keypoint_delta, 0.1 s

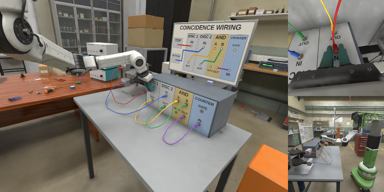R 59 320 895, 40 86 33, -64 0 77, 20. Base. Camera 457, 2 39 92, 100 -5 0

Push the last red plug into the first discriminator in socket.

R495490495507501491493501508 B500500500
